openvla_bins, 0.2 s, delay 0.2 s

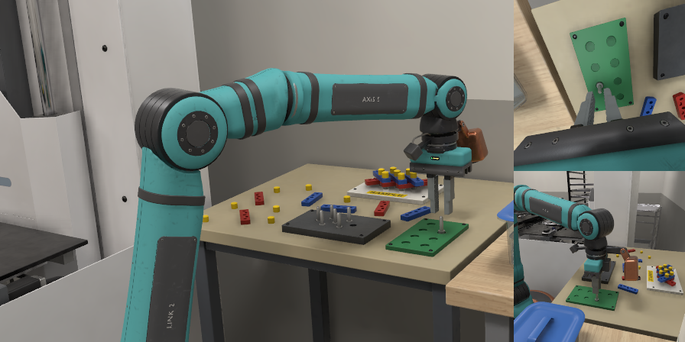R 369 72 1540, 8 96 25, -80 -8 59, 18. Camera 549, -8 -96 -25

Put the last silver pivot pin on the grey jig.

128 135 129 128 128 128 42
